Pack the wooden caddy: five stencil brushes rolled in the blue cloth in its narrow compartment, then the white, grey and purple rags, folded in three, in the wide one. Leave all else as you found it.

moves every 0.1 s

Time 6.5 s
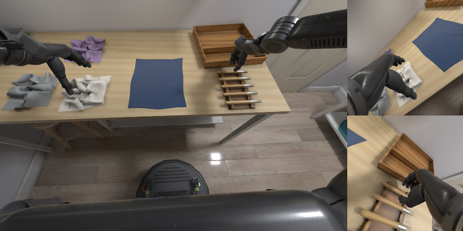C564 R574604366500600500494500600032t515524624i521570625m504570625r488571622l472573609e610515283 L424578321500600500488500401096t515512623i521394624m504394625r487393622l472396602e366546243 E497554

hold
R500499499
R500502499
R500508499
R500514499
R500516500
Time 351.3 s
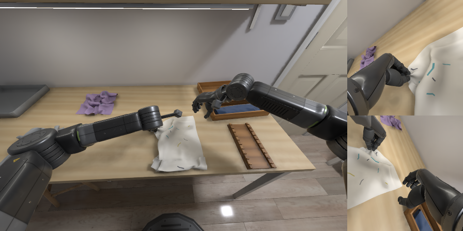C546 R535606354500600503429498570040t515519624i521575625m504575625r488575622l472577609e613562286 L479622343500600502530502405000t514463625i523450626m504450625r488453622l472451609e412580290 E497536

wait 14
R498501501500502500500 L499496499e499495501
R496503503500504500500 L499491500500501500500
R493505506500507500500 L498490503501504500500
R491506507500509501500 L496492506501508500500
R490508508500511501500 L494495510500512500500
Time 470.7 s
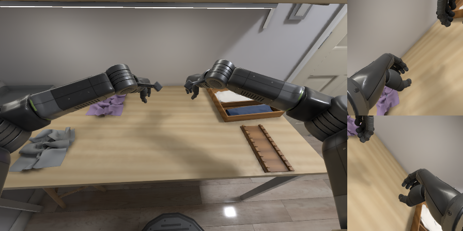C547 R523592373497598521460480589025t516527624i521566625m504566625r488567621l473569609e600554296 L469592365497598520486520403024t515473624i521434625m504434625r488433622l472431609e401557288 E497536

B489578500
B490579500
B490577500
B490575500
B490574500
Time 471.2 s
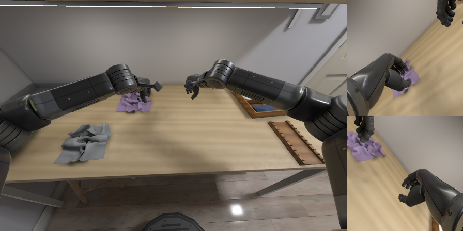C547 R523592373497598521460480589025t516527624i521566625m504566625r488567622l473569609e600554296 L469592365497598520486520403024t515473624i521434625m504434625r488433622l472431609e401557288 E497536

B490572500
B490569500
B491567500
B492564500
B492560500
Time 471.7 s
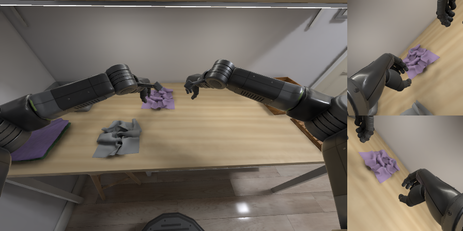C546 R523592373497598521460480589025t516527624i521566625m504566625r488567622l473569609e597554295 L469592365497598520486520403024t515473624i521434625m504434625r488433622l472431609e398557288 E497536

B492556500
B493553500
B494548500
B494544500
B495540500
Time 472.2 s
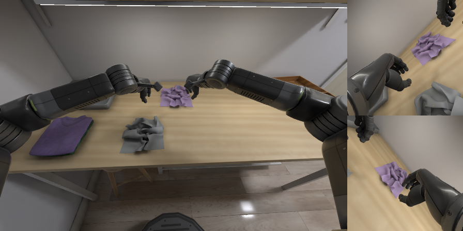C547 R524592373497598521460480589025t516527624i521566625m504566625r488567622l473569609e600554296 L470592365497598520486520403024t515473624i521434625m504434625r488433622l472431609e401557288 E497536

B495535500
B496530500
B497524500
B498520500
B498514500
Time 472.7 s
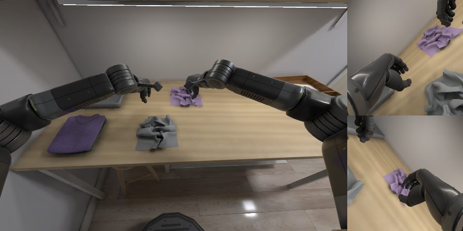C546 R523592373497598521460480589025t516527624i521566625m504566625r488567622l473569609e600554296 L470592365497598520486520403024t515473624i521434625m504434625r488433622l472431609e401557288 E497536

B498509500
hold
hold
hold
hold
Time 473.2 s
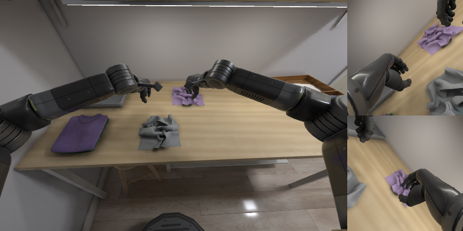C547 R523592373497598521460480589025t516527624i521566625m504566625r488567622l473569609e600554296 L469592365497598520486520403024t515473624i521434625m504434625r488433622l472431609e401557288 E497536

hold
hold
R496500491499499500500t499494500i500506500m500506500r500506500l500506500 L499500491499502500500t500506500i500493500m500493500r500494500l500493500
R493502482498498500500t499493500i500508500m500508500r500508500l500508500 L499502482498504500500t500508500i500492500m500492500r500492500l500492500
R489504473497497499500 L499504473497505500500i500493500
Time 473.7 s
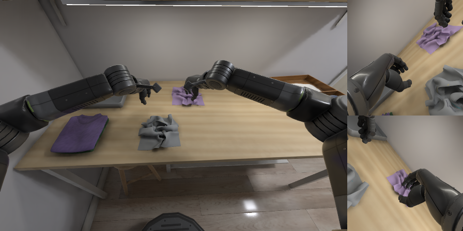C547 R522593370497598520458481589034t515522624i521571625m504571625r488572622l473574609e600554295 L469592362497598519484518403034t515478624i521429625m504429625r488428622l472426609e399557287 E497536

R487504468497497499500t500497500 L499505469496506500500t500503500m500497500
R486504466496497499500 L498505467496507500500
R486505465496497499500 L498505466496508500500
R486505466495497499500e499498500 L498505466496507500500e485499488
R486506465495496499500e499497501 L499505466495507500500
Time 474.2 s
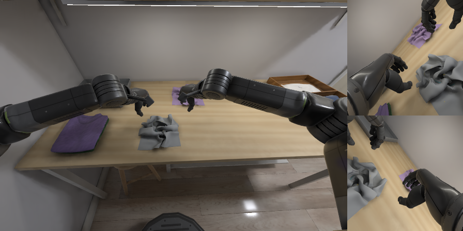C547 R516595354498599514454487588040t515520624i521574625m504574625r488575622l473577609e601555295 L469595347499599513473513405040t515481624i521426625m504426625r488425622l472423609e392558281 E497536

R486505466496496499500 L499505467495507500500
R486505466496496499500 L499505466495508500500
R485505466496497499500 L498506466495508500500
R486505466495497499500 L498506467496507500500
R487507468495497499500 L499509471495507500500
